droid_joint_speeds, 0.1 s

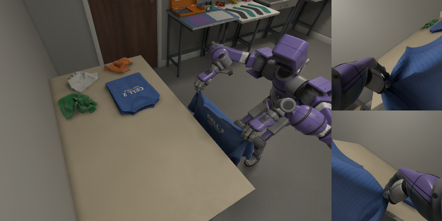R joints 133 58 -75 120 -127 78 -118, 600 -193 937, 31 1 -95, 95 0 31, 0, tips 16 47 121, 19 58 126, 3 54 124, -13 50 122. L joints 131 58 -72 120 53 -79 61, 600 194 938, 31 0 -95, -95 0 -31, 0, tips 16 -47 121, 24 -58 126, 4 -54 124, -13 -49 121. Torso joints 220. Base. Camera 1222 479 1697, -34 -59 -73, -88 48 2

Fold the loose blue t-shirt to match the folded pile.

[0.00, 0.01, 0.00, 0.02, 0.00, 0.01, 0.01, 1.00, 0.000, 0.000, 0.000, 0.000, 0.000, 0.000, 0.000, 0.000, 0.000, 0.000, 0.000, 0.000, 0.00, 0.01, 0.00, 0.02, 0.00, -0.01, 0.01, 1.00, 0.000, 0.000, 0.000, 0.000, 0.000, 0.000, 0.000, 0.000, 0.000, 0.000, 0.000, 0.000, 0.000, 0.051, 0.000, 0.00]
